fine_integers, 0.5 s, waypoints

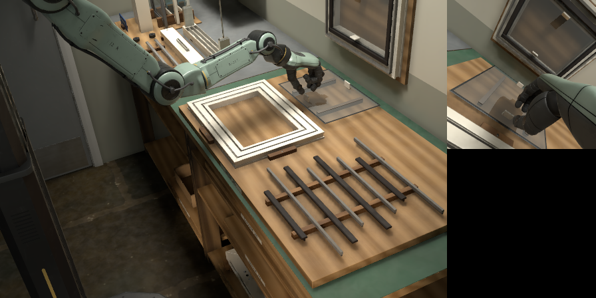R 795 163 101, 17 0 -99, 99 3 17, 17, tips 20 38 148, 31 74 150, 8 75 150, -14 48 80. Base. Camera 39 -1225 979, 25 78 -57, 92 -37 -10
79525,16301,10094,21079,21627,1813,1698,1954,3819,14843,3073,7401,15001,804,7454,14952,-1356,4814,7998,0,0,0

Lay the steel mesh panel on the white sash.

80080,17707,9562,21027,21575,1888,1713,1954,3807,14802,3037,7446,14960,807,7470,14959,-1285,4808,7963,-10,0,-1
